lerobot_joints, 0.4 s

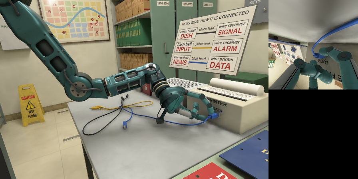R joints 15 20 80 -54 -87 -21, 563 -292 46, 60 -64 -49, 80 53 30, 34, tips 0 29 107, 21 12 153, -18 11 152. Torso joints 638. Base. Camera 141 -635 298, 43 86 -27, 88 -47 -8
{"j1.pos": 15.1, "j2.pos": 20.3, "j3.pos": 80.4, "j4.pos": -54.2, "j5.pos": -86.7, "j6.pos": -21.2, "grip.pos": 23, "thumb_x.pos": 0.0, "thumb_y.pos": 29.5, "thumb_z.pos": 106.5, "index_x.pos": 21.4, "index_y.pos": 12.3, "index_z.pos": 152.8, "middle_x.pos": -18.4, "middle_y.pos": 10.6, "middle_z.pos": 152.4, "t1.pos": 638.5, "forward.pos": 0.0, "left.pos": 0.0, "turn_left.pos": 0.0}

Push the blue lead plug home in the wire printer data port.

{"j1.pos": 16.6, "j2.pos": 21.7, "j3.pos": 80.3, "j4.pos": -48.8, "j5.pos": -89.2, "j6.pos": -19.6, "grip.pos": 23, "thumb_x.pos": 0.0, "thumb_y.pos": 29.7, "thumb_z.pos": 105.9, "index_x.pos": 21.9, "index_y.pos": 12.2, "index_z.pos": 153.0, "middle_x.pos": -18.7, "middle_y.pos": 10.9, "middle_z.pos": 152.3, "t1.pos": 638.5, "forward.pos": 0.0, "left.pos": 0.0, "turn_left.pos": 0.0}
